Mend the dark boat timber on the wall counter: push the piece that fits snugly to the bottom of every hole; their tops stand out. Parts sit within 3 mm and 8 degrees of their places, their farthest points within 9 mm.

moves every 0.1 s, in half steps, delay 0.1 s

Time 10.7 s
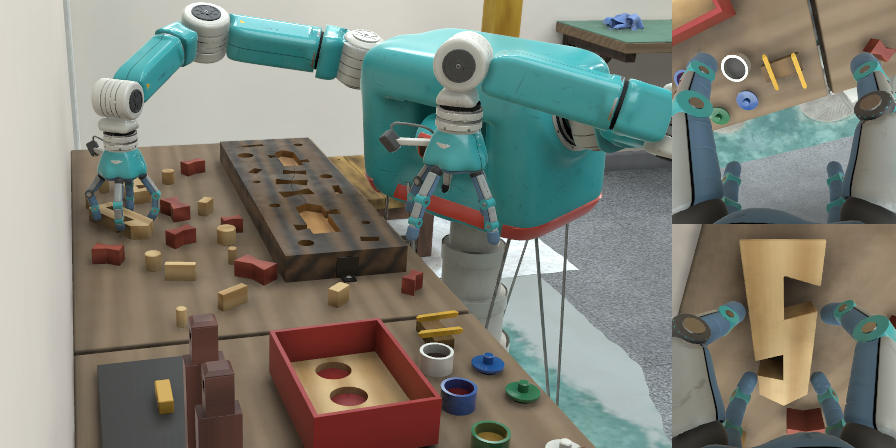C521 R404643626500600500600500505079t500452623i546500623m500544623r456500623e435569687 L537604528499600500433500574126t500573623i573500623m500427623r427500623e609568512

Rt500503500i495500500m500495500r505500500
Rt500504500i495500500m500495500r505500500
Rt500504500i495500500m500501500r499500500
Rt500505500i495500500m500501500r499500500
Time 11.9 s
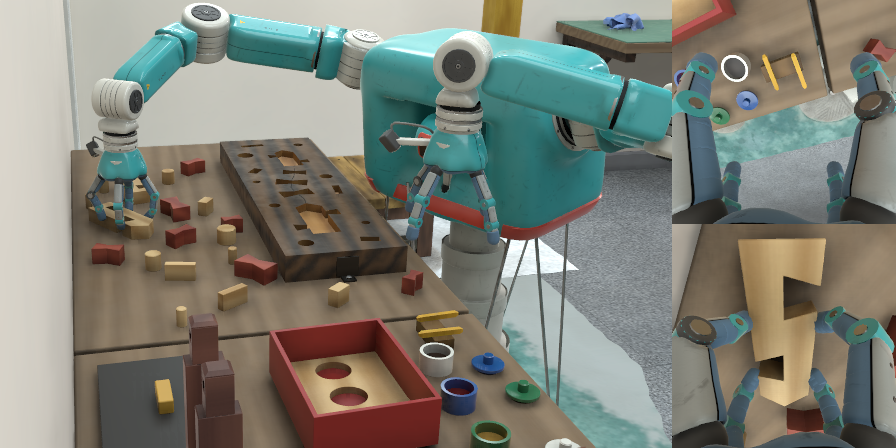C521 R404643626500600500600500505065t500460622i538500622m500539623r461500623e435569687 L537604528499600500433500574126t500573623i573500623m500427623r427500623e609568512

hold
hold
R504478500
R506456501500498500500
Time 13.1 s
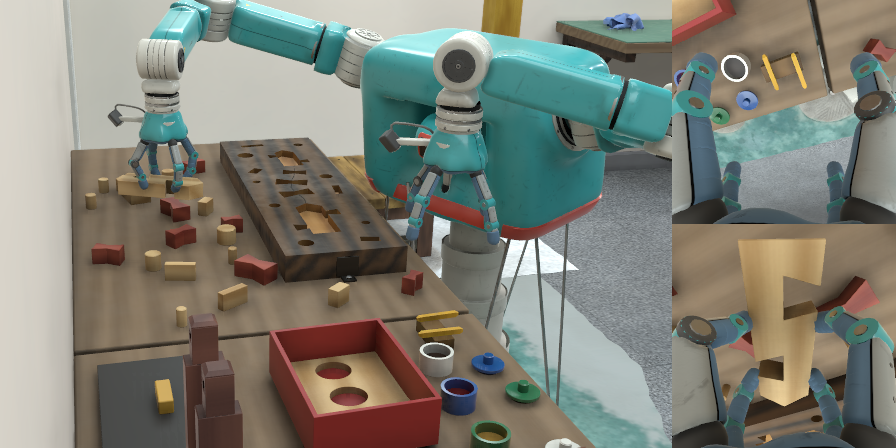C521 R427625624500600500574500567065t500460622i538500622m500539623r461500623e437560693 L537604528500600500433500574126t500573623i573500623m500427623r427500623e609568512

R581500492500434500500
R581500492500434498500
R581500492500432498500
R579498491500432500500t500534486i453501474m501453473r547501474
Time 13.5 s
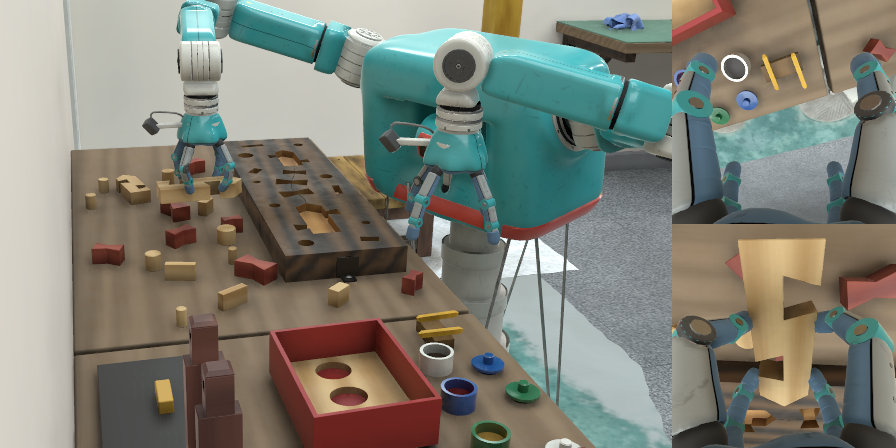C521 R444625622500600500532500595065t500460622i538500622m500539623r461500623e437558691 L537604528500600500433500574126t500573623i573500623m500427623r427500623e609568512

R581498492500434500500i453501474m501453473r547501474
R581498492500434500500i453501474m501453473r547501474
R579500491500434500500i453501474m501453473r547501474
R579500491500434498500i453501474m501453473r547501474e501500486
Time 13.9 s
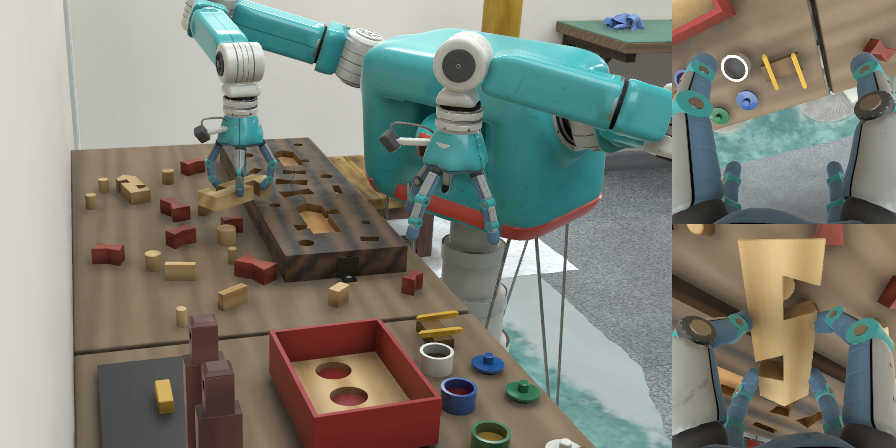C521 R461624621500600500482500598065t500460622i538500622m500539623r461500623e437558685 L537604528500600500433500574126t500573623i573500623m500427623r427500623e609568512

R581500492500434498500i453502474m501453473r547501474e504494482
R581498492500432500500i453502474m501453473r547501474
R579498491500432500500i453502474m501453473r547502474
R577500493500436500500i453502474m501453473r547502474
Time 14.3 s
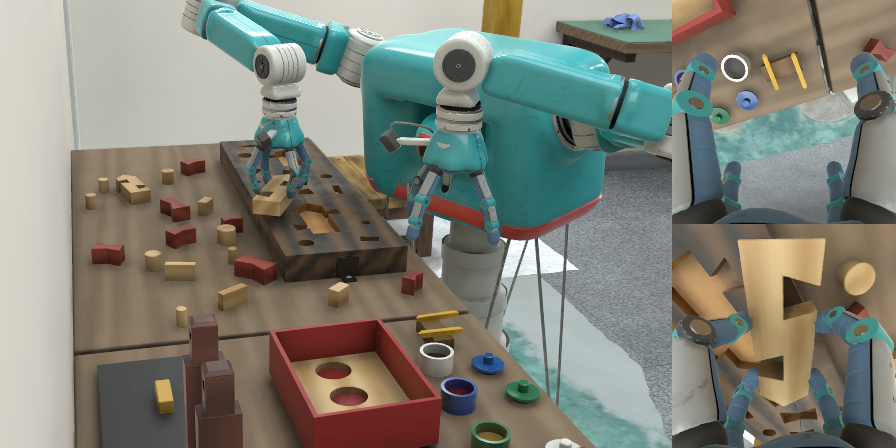C521 R478624619500600500436500577065t500460622i538500622m500539623r461500623e439557675 L537604528499600500433500574126t500573623i573500623m500427623r427500623e609568512

R567500494500446498500i453502474m501453473r547502474
R555500495500456498500i453502474m501453473r547502474
R537500495500470500500i453502474m501453473r547502474
R522500496500482500500i453502474m501453473r547502474
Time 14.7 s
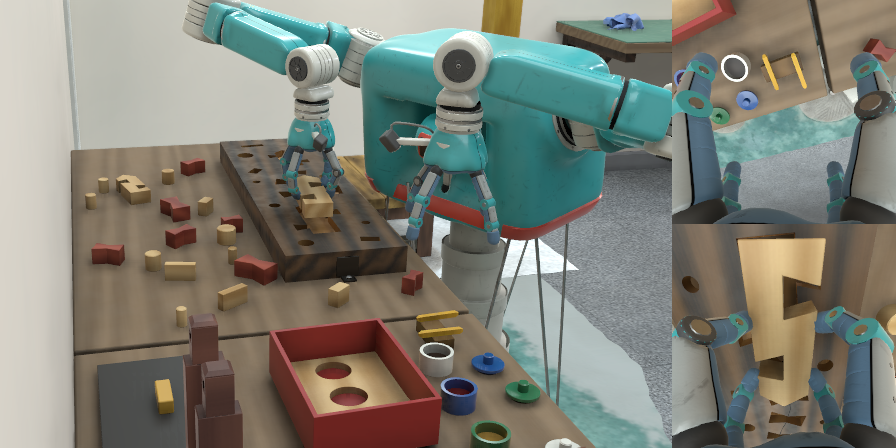C521 R489625618500600500414500552065t500460622i538500622m500539623r461500623e442558667 L537604528499600500433500574126t500573623i573500623m500427623r427500623e609568512

Ri453502474m502453473r547502474
R506500499i453502474m502453473r547502474
Ri453502474m502453473r547502474
R502500498500500500500i453502474m502453473r547502474
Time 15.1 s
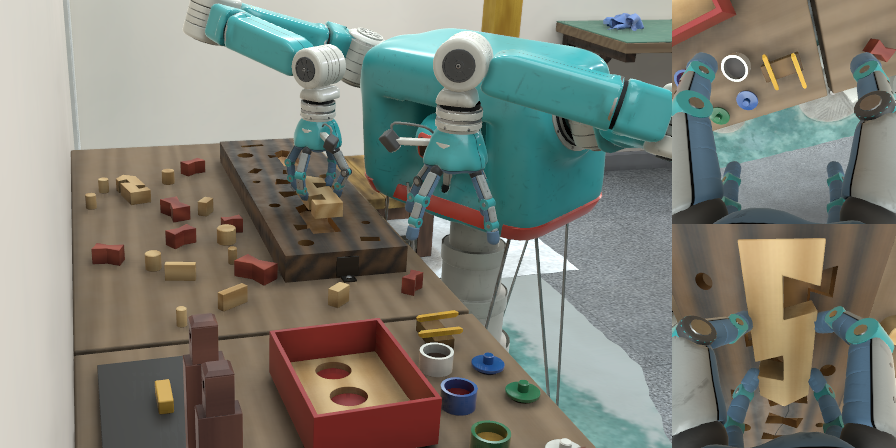C521 R491625618501600500413501549065t500460622i538500622m500539623r461500623e442558666 L537604528499600500433500574126t500573623i573500623m500427623r427500623e609568512

Ri453502474m502453473r547502474
R502500500i453502474m502453473r547502474
R502502500i453502474m502453473r547502474
R500518500503502494500i453502474m502453473r547502474
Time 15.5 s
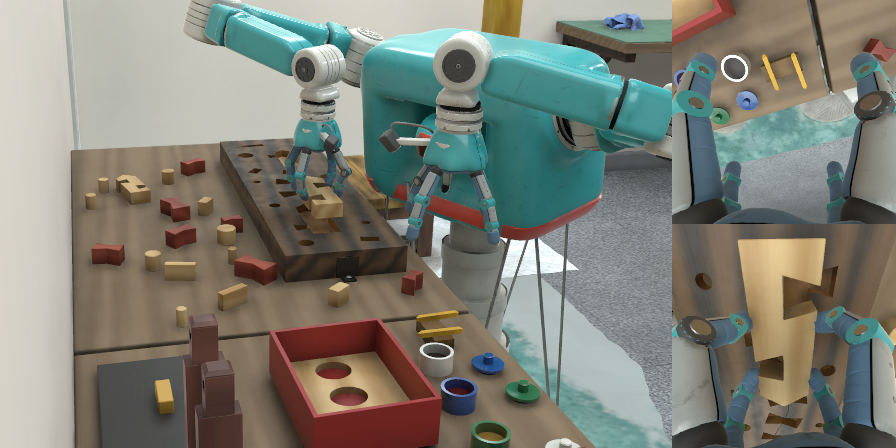C521 R491625618501600500413501549065t500460622i538500622m500539623r461500623e442558666 L537604528499600500433500574126t500573623i573500623m500427623r427500623e609568512

R500534500507502489500i453502474m502453473r547502474
R500532500i453502474m502453473r547502474
R502520498i453502474m502453473r547502474
R502508496i453502474m502453473r547502474
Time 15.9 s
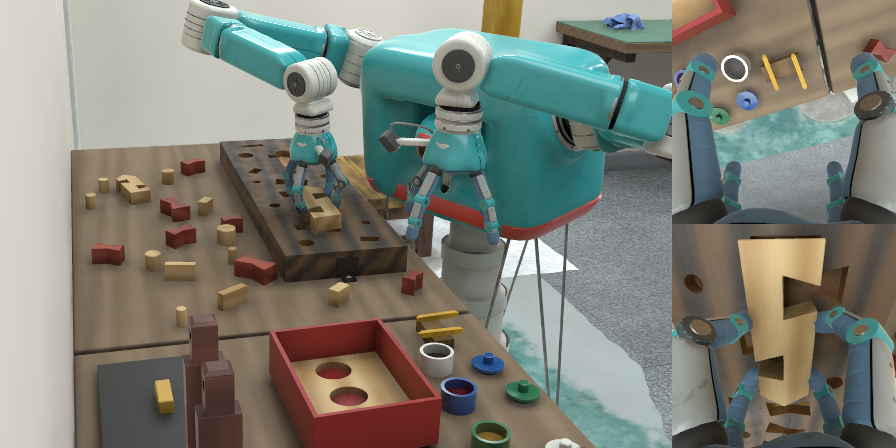C521 R490631618506600503413504550065t500460622i538500622m500539623r461500623e440563666 L537604528499600500433500574126t500573623i573500623m500427623r427500623e609568512

R499504494i453503474m502453473r547502474
R499502492498500502500i453503474m502453473r547502474
R501502494498500504500i453503474m502453473r547502474
R502504496495500506500i453503474m502452472r547502474
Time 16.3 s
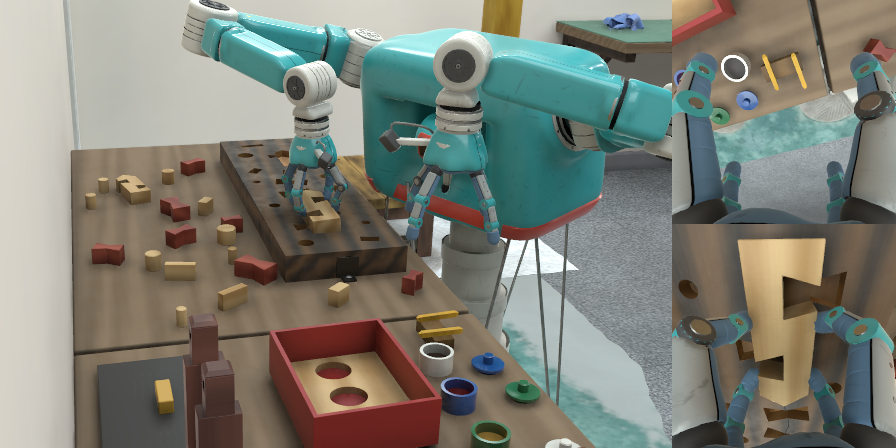C521 R490631617505600502413503550065t500460622i538500622m500539623r461500623e441564665 L537604528499600500433500574126t500573623i573500623m500427623r427500623e609568512

R502506496495500508500i454503474m502452472r547502474
R502508498495500508500i454503474m502452472r547502474
R504510498495500506500i454503474m502452472r547503474e494498518
R504512500i454503474m502452472r547503474e492498521
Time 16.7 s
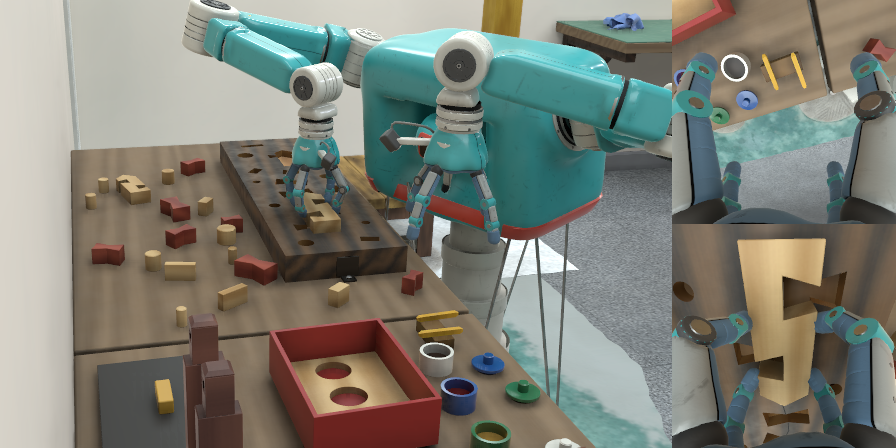C521 R490633618501600499413501550065t500460622i538500622m500539623r461500623e441563665 L537604528499600500433500574126t500573623i573500623m500427623r427500623e609568512

R504510500i454503474m502453473r547503474
Ri453503474m502453473r547503474
R502504500i453503474m502453473r547503474
Ri453503474m502453473r547503474
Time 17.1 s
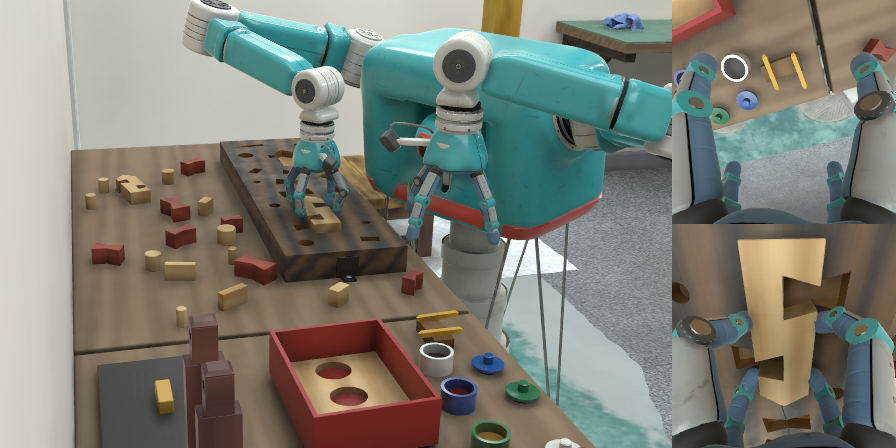C521 R490634618500600498413501550065t500460622i538500622m500539623r461500623e441563665 L537604528499600500433500574126t500573623i573500623m500427623r427500623e609568512

Ri453503474m502453473r546503474
Ri453503474m502453473r546503474
R502510500i453503474m502453473r546503474
R502520500t500533486i453503474m502453473r546503474
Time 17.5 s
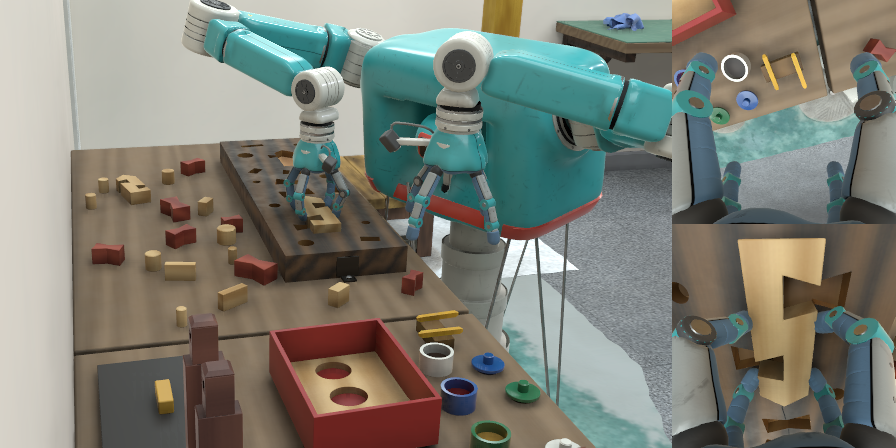C521 R490635618500600498413501550065t500460622i538500622m500539622r461500622e441563664 L537604528499600500433500574126t500573623i573500623m500427623r427500623e609568512

R502520500i453503474m502453473r546503474
R502520500
L502502498
R502520500
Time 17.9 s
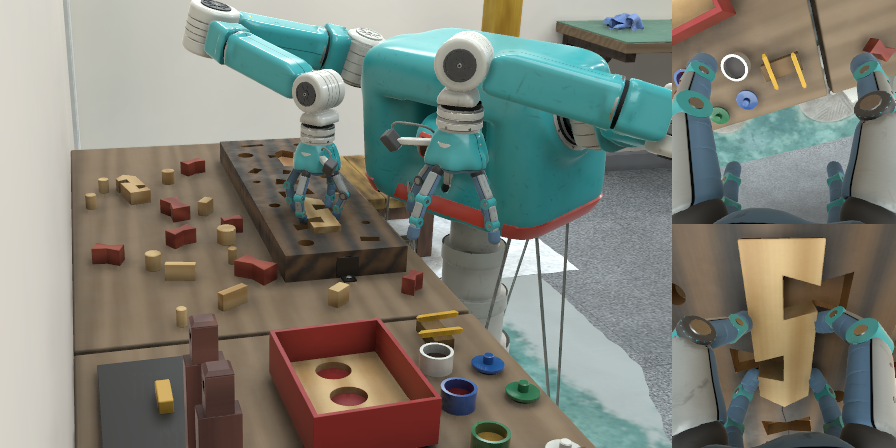C521 R490635618500600499413500550065t500460622i538500622m500539622r461500622e441564664 L537604528499600500433500574126t500573623i573500623m500427623r427500623e609568512

hold
hold
R502510500t500518495i473500491m500473491r527500492
R504502500t500500501i499500500m500499500r501500500
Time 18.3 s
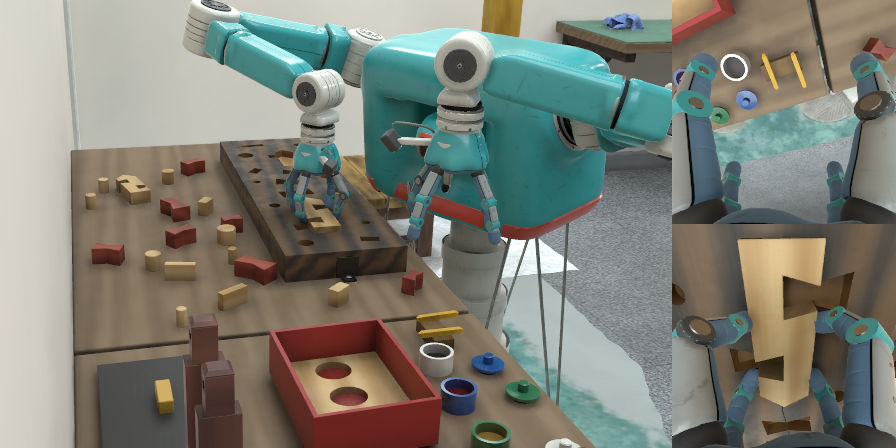C521 R490635618500600499413500550065t500460622i538500622m500539622r461500622e441564664 L537604528499600500433500574126t500573623i573500623m500427623r427500623e609568512

R504500500t500499500i501500500m500501500r499500500
Rt500498500i502500500m500502500r498500500
Rt500497499i502500500m500502500r498500500
Rt500493500i508500500m500507500r493500500
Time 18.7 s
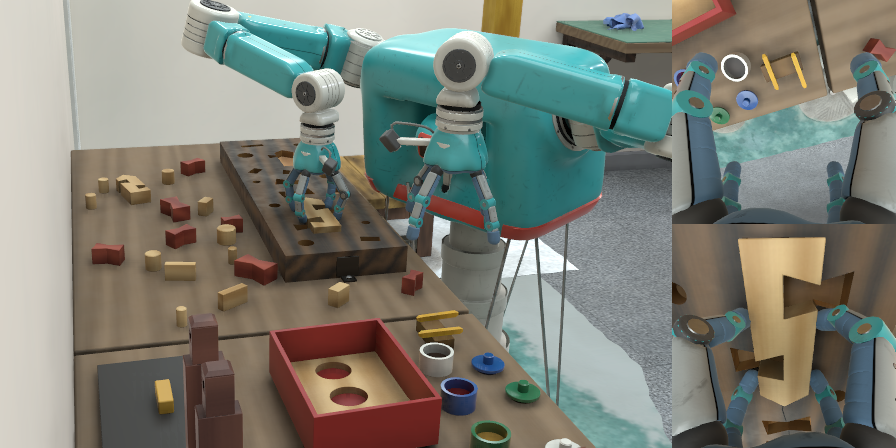C521 R490635618500600499413501550072t500457622i541500623m500542622r458500622e441564664 L537604528499600500433500574126t500573623i573500623m500427623r427500623e609568512

R502490500t500493500i509500500m500508500r492500500
R502478500t500496501m500508501r492500501
R502474498t500500501i502500501m500503501r497500501
R502480496
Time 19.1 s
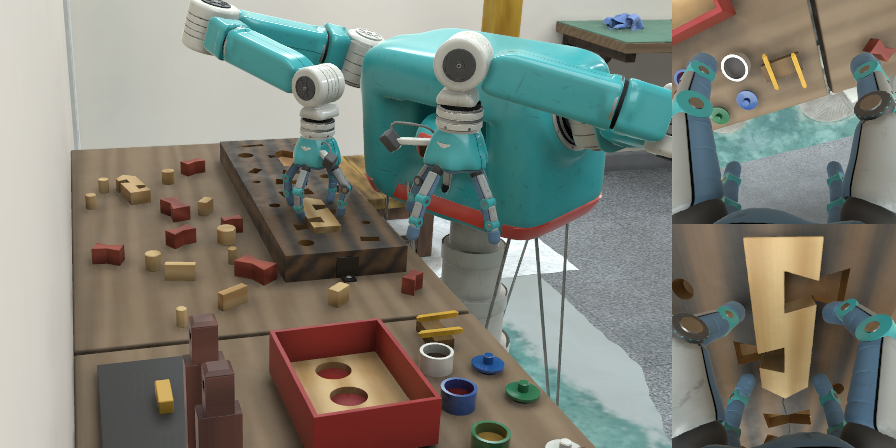C521 R490631618500600498413501549086t500451623i550500623m500550623r450500623e441562665 L537604528499600500433500574126t500573623i573500623m500427623r427500623e609568512

R502488498t500501500i499500500m500498500r502500500
hold
Rr501500500
hold
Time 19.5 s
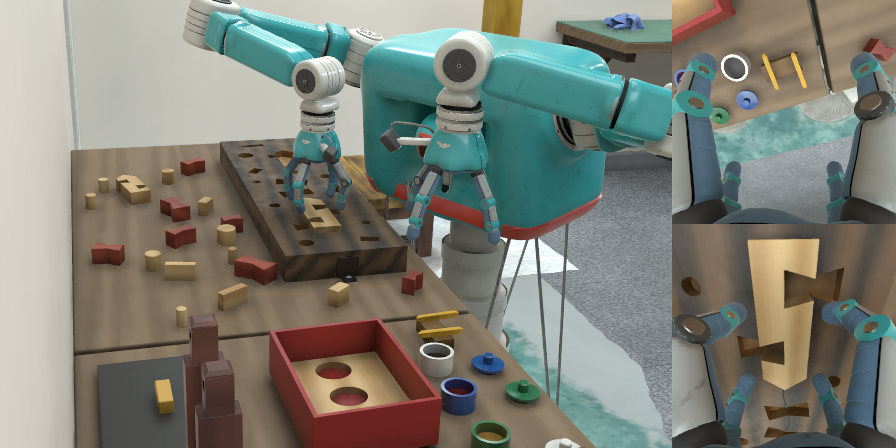C521 R490630618500600498413501550084t500452623i548500623m500549623r451500623e441561665 L537604528499600500433500574126t500573623i573500623m500427623r427500623e609568512

hold
hold
R502502498
hold
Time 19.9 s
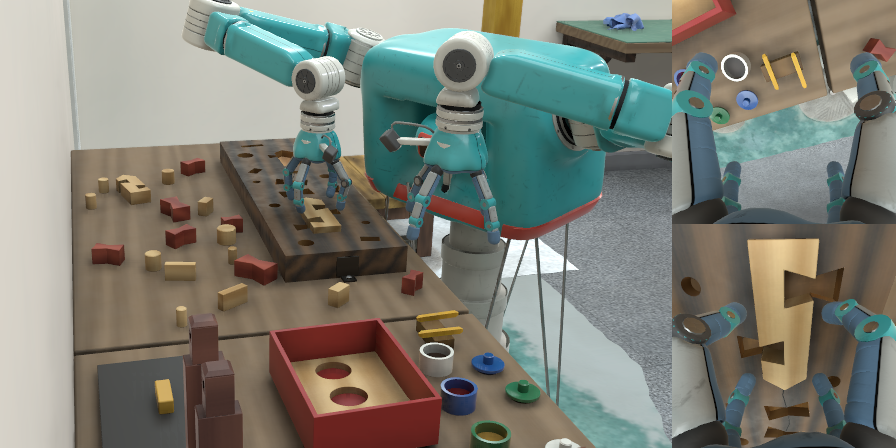C521 R490630618500600498413501550084t500452623i548500623m500549623r451500623e441561665 L537604528499600500433500574126t500573623i573500623m500427623r427500623e609568512

R502502498
hold
hold
R489492487502502500500t500503500i496500500m500496500r504500500
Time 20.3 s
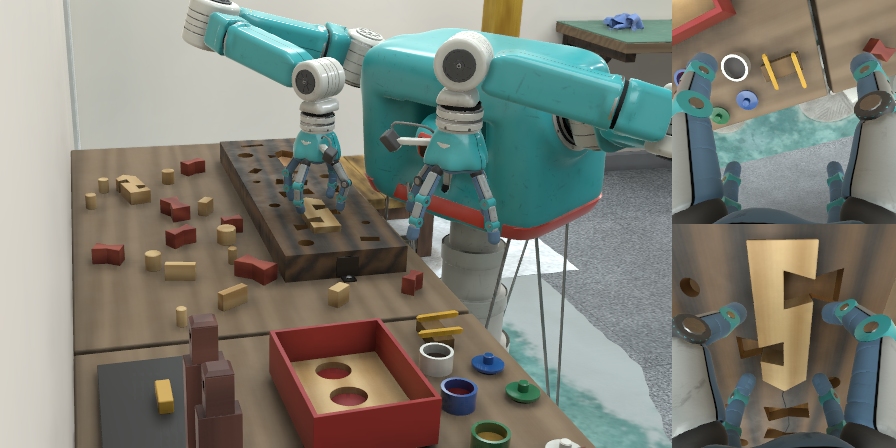C521 R490630618500600499413501550084t500452623i548500623m500549623r451500623e441561665 L537604528499600500433500574126t500573623i573500623m500427623r427500623e609568512

R474484473504504502500t500511500i488500500m500488500r512500500
R456484458502506502500t500512500i488500500m500488500r512500500
R441490446500506500500t500512500i488500500m500488500r512500500
R428496437500508500500t500504499i494500499m500494499r506500499
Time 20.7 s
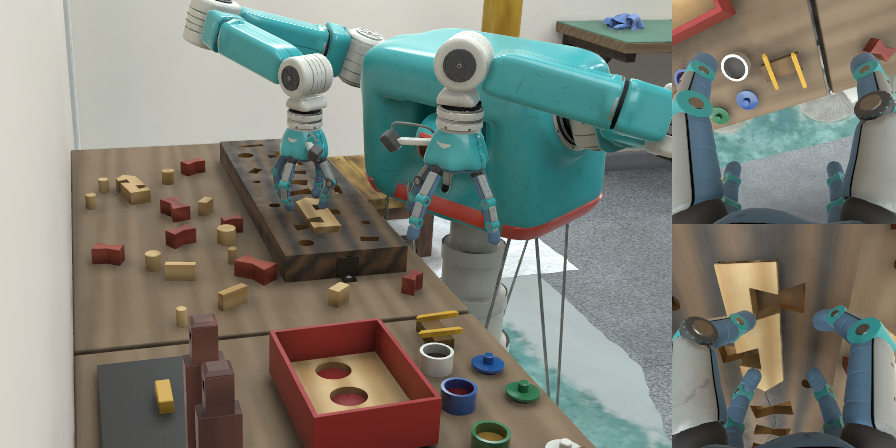C521 R481627610500600500415500553060t500464623i537500623m500537623r463500623e441561665 L537604528499600500433500574126t500573623i573500623m500427623r427500623e609568512

R422498430500510500500t500516495i477500493m500477493r523500493e496512504
R420500428500510500500t500503499i496500499m500496499r504500499e501508494
R420500428500508502500t500514496i481500494m500480493r519500493e501514490
R420500428500508502500t500495502i507500503m500507503r493500503e504520480
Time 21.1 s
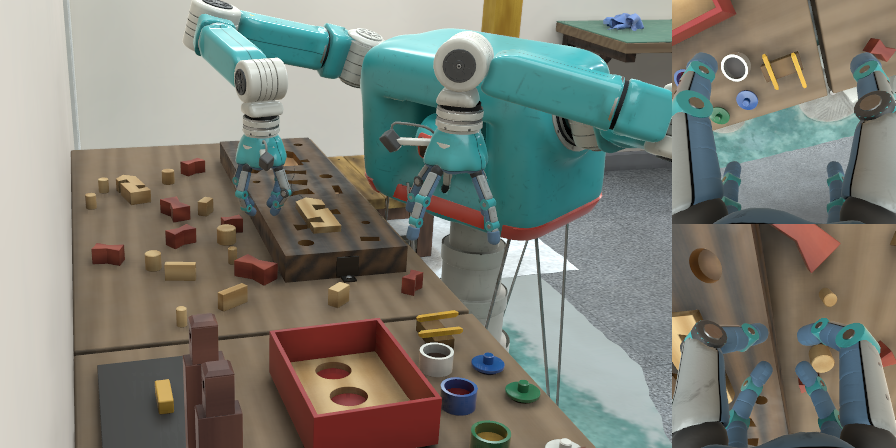C521 R464627595500600500419500559036t500474621i523500620m500523620r477500620e443564660 L537604528499600500433500574126t500573623i573500623m500427623r427500623e609568512

R418500428500510502500i508500503e509518473
R418500428500510502500t500492503
R422502428498510500500
R433506440498508500500
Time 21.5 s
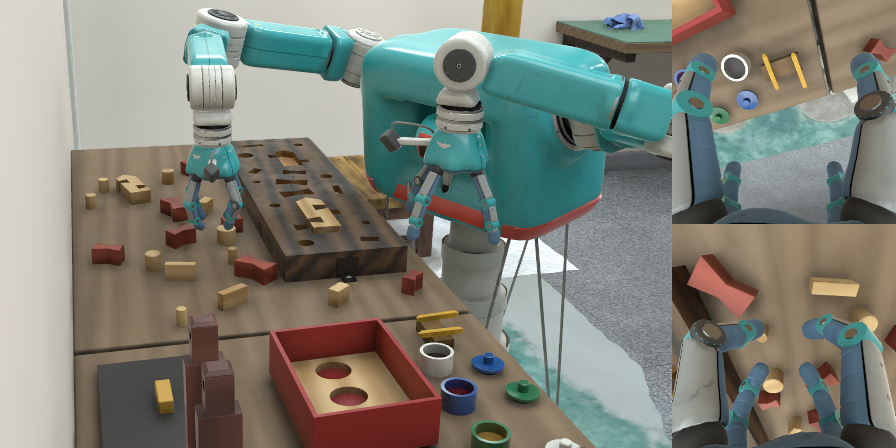C521 R446627580500600501423500564048t500469623i530500623m500530623r470500623e448568649 L537604528499600500433500574126t500573623i573500623m500427623r427500623e609568512

R448510453498506502500
R467512471500504502500
R483512484500502502500
R495508491
